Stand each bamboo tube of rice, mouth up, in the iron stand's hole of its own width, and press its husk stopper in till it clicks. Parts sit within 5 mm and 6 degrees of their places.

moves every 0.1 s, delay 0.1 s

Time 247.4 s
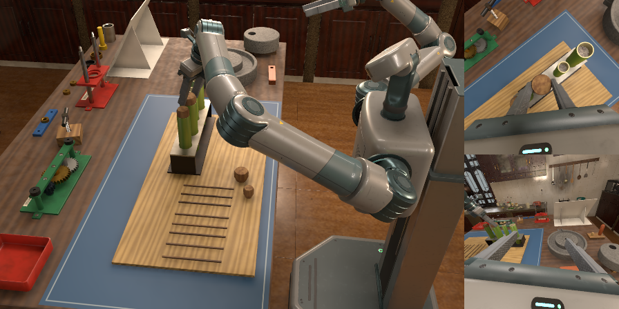C537 R564661670405531500508525597128e692694661 L462697573470593523560500580051e503654478

hold
L500515499498501498500
L500512499
L500505499
L500499499
L500498499
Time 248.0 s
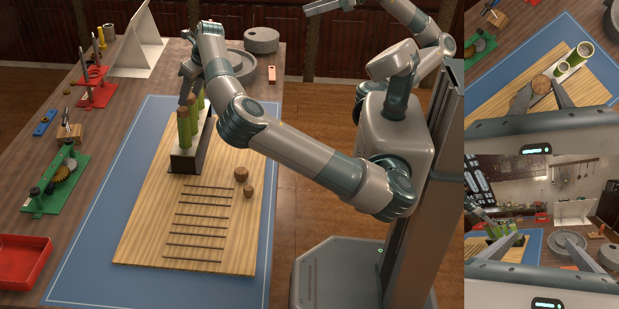C537 R564662670405531500508525597128e692694661 L462698573471593523561500580051e503655478

hold
hold
hold
hold
L501497499
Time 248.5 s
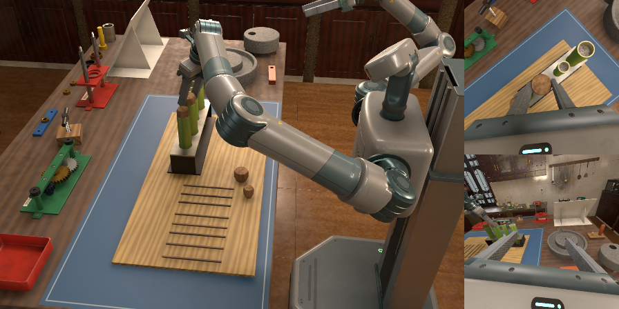C537 R563662670405531500508525597128e692694661 L462698573472594522561500579051e503655479

hold
hold
L501496499501500500513
hold
hold
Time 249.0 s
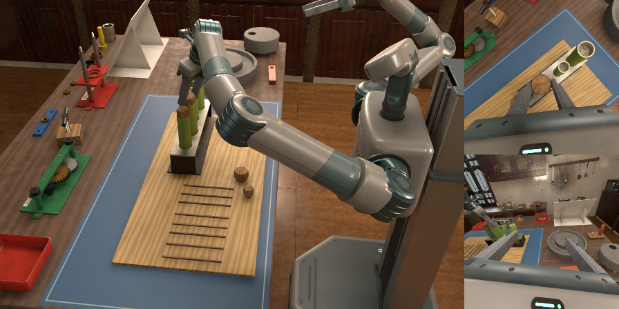C537 R563662670405531500508525597128e692694661 L461697573472594522561500579064e504655479

L501499498
hold
hold
L501499499
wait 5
L501500499
hold
hold
L503490497
